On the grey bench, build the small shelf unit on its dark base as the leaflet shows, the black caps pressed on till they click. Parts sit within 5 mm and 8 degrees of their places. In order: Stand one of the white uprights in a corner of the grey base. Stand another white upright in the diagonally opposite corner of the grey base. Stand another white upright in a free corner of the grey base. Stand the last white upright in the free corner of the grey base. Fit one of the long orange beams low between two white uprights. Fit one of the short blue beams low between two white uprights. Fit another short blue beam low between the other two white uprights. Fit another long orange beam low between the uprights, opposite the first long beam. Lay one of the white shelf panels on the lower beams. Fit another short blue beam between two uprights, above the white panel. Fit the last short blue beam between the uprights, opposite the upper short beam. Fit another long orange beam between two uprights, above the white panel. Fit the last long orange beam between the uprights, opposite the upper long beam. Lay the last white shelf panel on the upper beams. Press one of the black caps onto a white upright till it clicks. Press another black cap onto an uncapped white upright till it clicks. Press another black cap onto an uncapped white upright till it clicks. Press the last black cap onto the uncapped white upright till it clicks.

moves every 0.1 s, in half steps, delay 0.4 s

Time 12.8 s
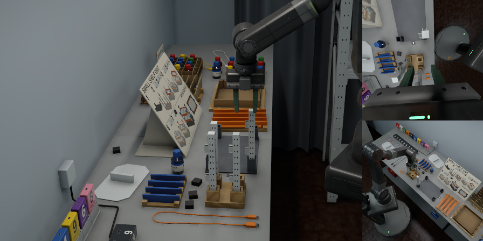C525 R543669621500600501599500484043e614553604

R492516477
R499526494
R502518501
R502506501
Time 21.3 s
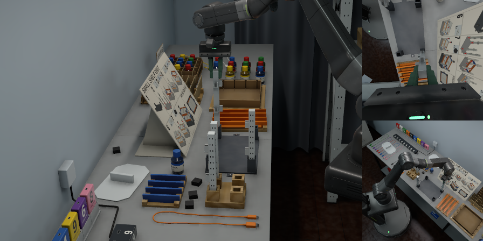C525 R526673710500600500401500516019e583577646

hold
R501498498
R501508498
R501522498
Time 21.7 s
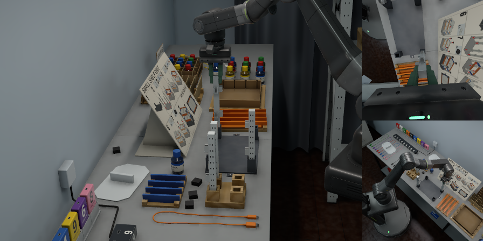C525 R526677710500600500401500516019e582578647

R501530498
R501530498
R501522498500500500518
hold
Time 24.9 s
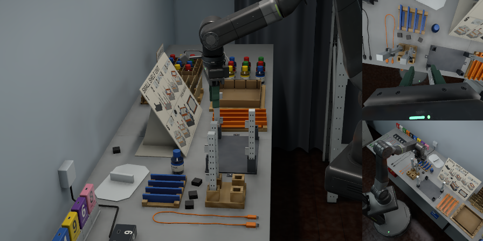C525 R521665630500600500494500600043e597559608

R502524497
R502512501
hold
hold
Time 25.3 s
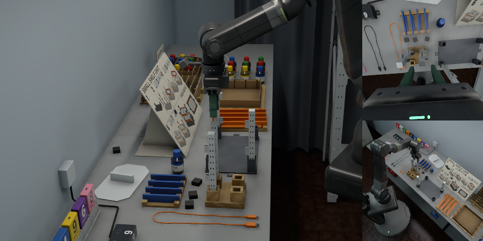C525 R520667617500600500516500599043e597559603

hold
hold
R503498502
hold
R503498502
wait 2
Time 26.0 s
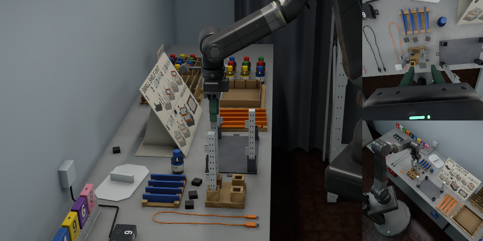C525 R520670617500600500516500599043e596560603

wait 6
R502510501
R502522501
R502534501
R502542501
R502538501502498501500
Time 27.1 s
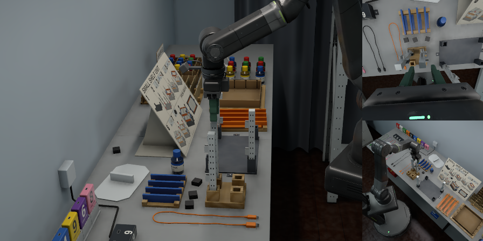C525 R520669617500600500516500599043e596560603

R503526500502498501460
R501514498500500500460
R502506501500500500460
hold
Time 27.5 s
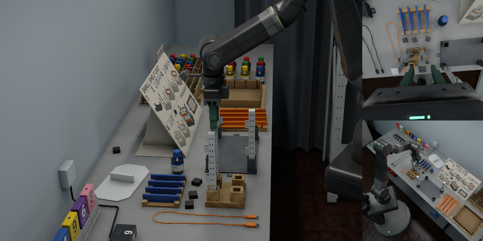C525 R520677617500600500516500599043e592561603

hold
R503498500500500500478
hold
hold
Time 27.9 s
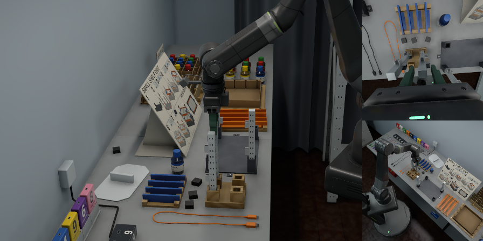C525 R519681617500600500515500599043e589563602

hold
R503476500
R503450500
R504422501
R503408502500504500500
R501420508500516500500
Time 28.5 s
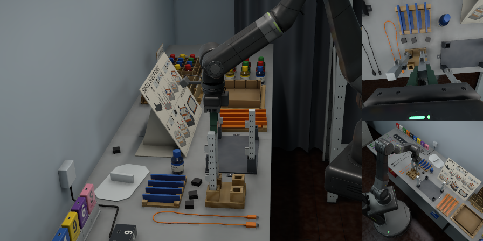C525 R519681617500600501515499599019e589563602

R500446517500530500500
R498468540499550502500
R495476563499566502500
R497482574500572500500
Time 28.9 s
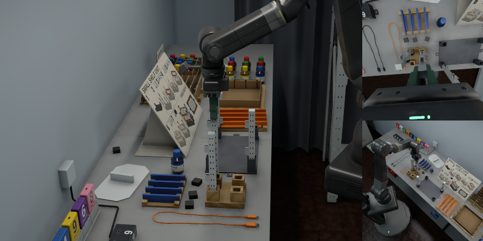C525 R520666617500600500516499599019e597559603

R495484573502574501500
R496488571502574501500
R496494568500576500500
R495506563500578500500
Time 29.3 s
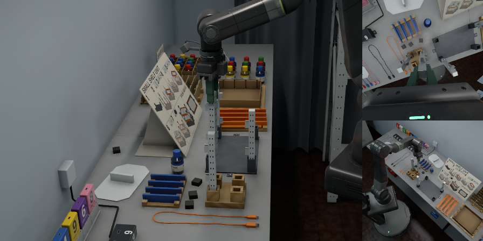C525 R519658625500600500550500587019e600558606

R496518554500578500500
R499534539502574501500
R501548523502566501500
R503548510500544500500
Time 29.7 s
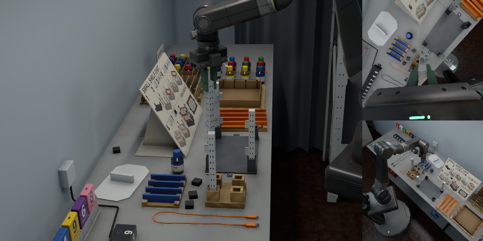C525 R517656641500600500588500547019e597559611

R503538502500520500500
R503520500
hold
R503498500
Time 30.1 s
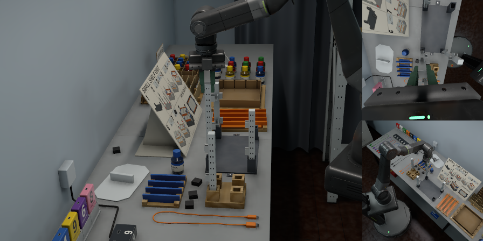C525 R516663650500600500600500493019e592562615

hold
hold
hold
hold
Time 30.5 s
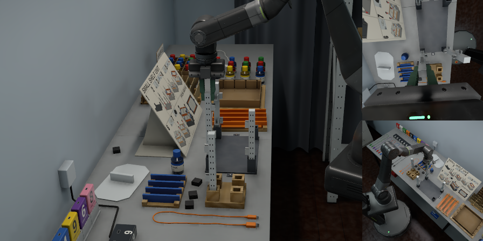C525 R516669650500600500599500485019e589564616

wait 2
R503504500499502502500
R503510502
R503516502499502502500
R503520500
R504528498
R503532500
R503520500
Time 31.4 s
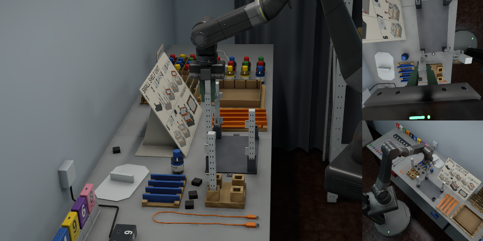C525 R516670651499600500599500484019e589564616

hold
hold
hold
hold
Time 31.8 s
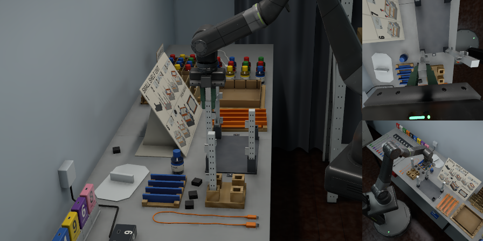C525 R517677650500600500599500483019e586565617

R502514501
R502530501
R501534498
R503526500500500500519
R503512500
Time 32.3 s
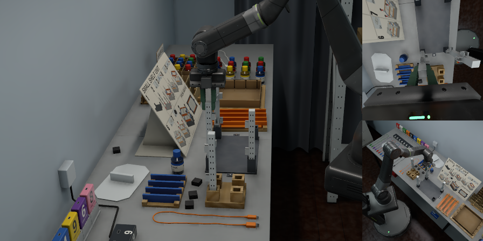C525 R517677650499600500599500483019e586566617

R503504500
hold
hold
hold
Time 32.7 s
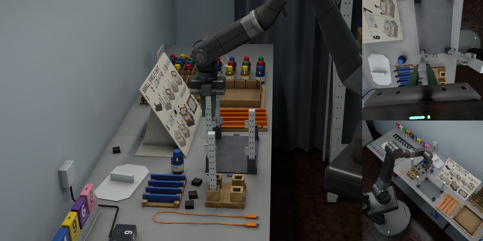C525 R517684650500600500599500483019e582568618

R503496500
R503480500
R503462500
R503448500
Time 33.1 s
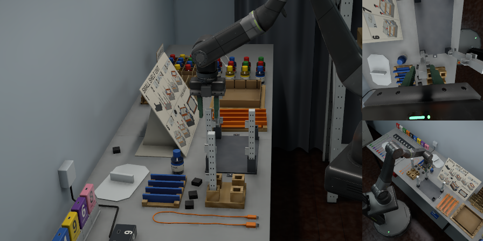C525 R516684650500600499599500483038e582568618

R503444495500500500506
R504458471
R502472442
R502480411
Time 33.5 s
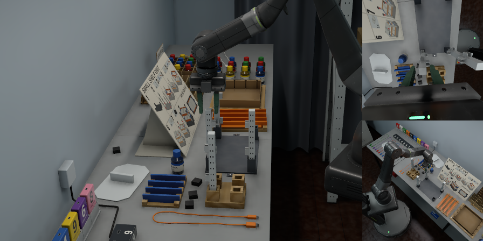C525 R517679650499600500599500483038e584567617

R502480391
R501480381
R501482381
R502482384500498500500
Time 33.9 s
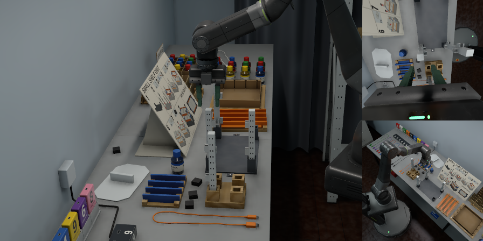C525 R517671642500600500599500483044e589563614

R502482391
R503492416
R502502445
R501516474
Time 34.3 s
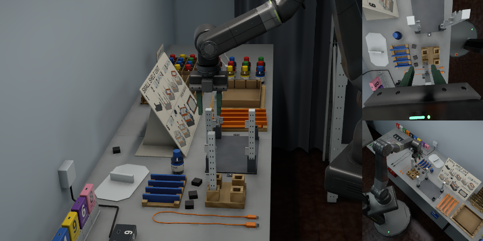C525 R516667616500600500599500483044e594560603

R502524494
R502518501
hold
hold
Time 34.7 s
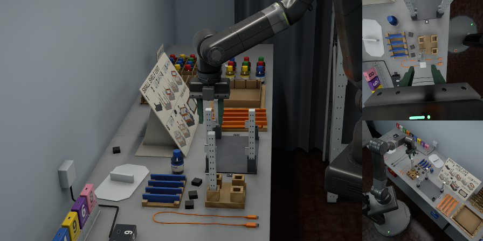C525 R516666600500600501599500484044e596560597

R503498502
hold
hold
hold
hold
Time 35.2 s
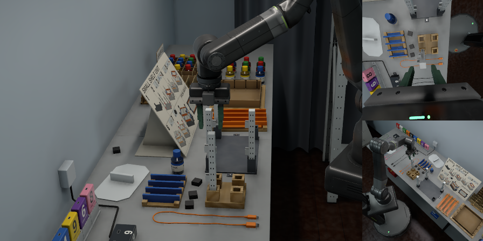C525 R516670599500600500599500484044e594561596

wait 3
R503510500
R503522500
R502534501
R503540502
R504538501
R504528501500498500460
R503514500500498500460
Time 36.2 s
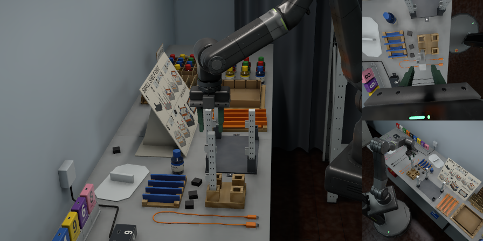C525 R516673599500600500599500484044e593561596

R502506501500500500460
R502500501500500500468
hold
hold
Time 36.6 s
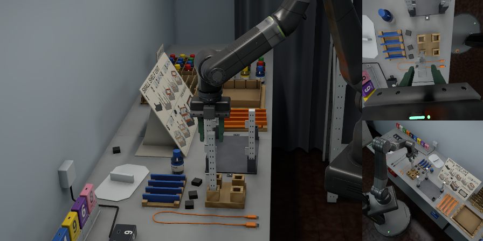C525 R517680599500600500599500485042e589563595

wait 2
R502480501
R502456501
R504422501
R504400501
R506404509499490502500
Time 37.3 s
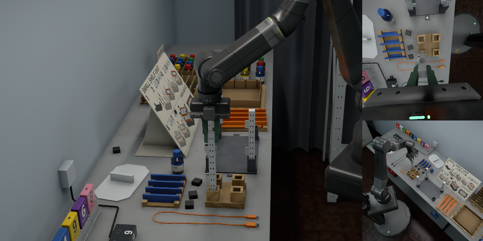C525 R516681599500600500599500485019e588564595

R512424521500480500500
R523444551500470500500
R533460578500462500500
R542478596500460500500
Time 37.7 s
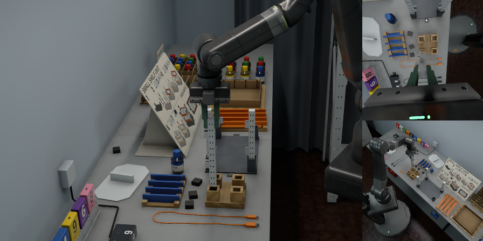C525 R517666599500600500599500485019e596560596

R544492600502462501500
R545498603502462501500
R546498604500462500500
R545498603500462500500
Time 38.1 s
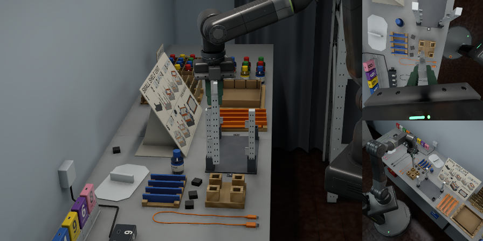C525 R521653609500600500600500507019e605556601

R545498603501462498500
R545498603503462500500
R545498603502462501500
R546500604500462500500
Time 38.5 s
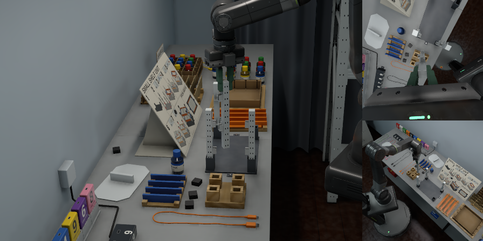C525 R530652632499600499594501535019e611554607

R545500603501462498500
R545498603503462500500
R545498603503462500500
R545500603500462500500
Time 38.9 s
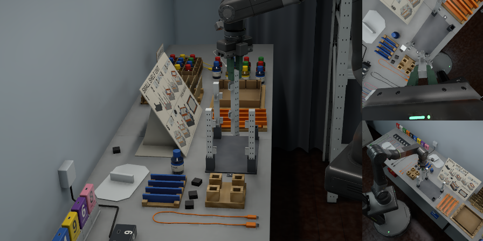C525 R540652654499600500580501560019e613554613

R544506600500462500500
R541516598501460498500
R538528591503458500500
R532546569502460501500
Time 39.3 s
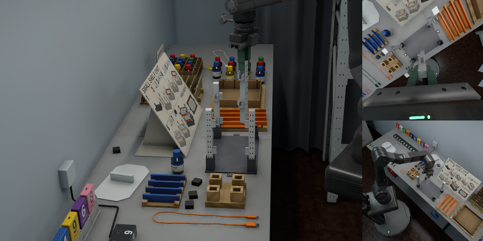C525 R549652676500600500560500580019e612555620

R522558545500466500500
R511556520501478498500
R502544504
R501524496502496501500
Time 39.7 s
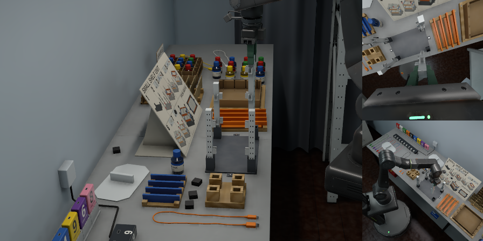C525 R558656698500600500533500594019e609558631

hold
R501498498500500500500
hold
hold
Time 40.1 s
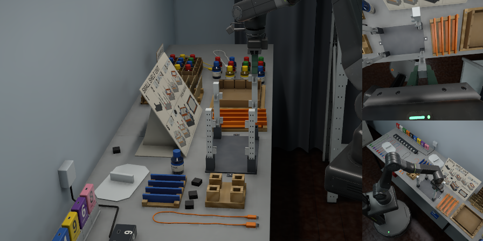C525 R561668704500600500517500599019e605562638

hold
hold
hold
hold
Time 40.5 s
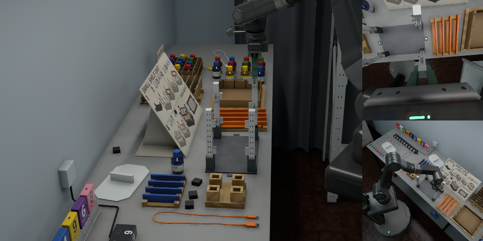C525 R561669704500600500516500599019e605562638

R501504498
R502510497
R502516497
R501520496
R500528497
R501530498
R503520500
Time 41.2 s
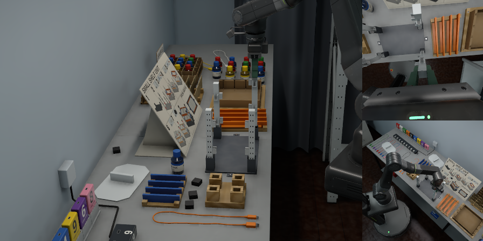C525 R561671704500600500516500599019e605562638

hold
R502498497
hold
hold
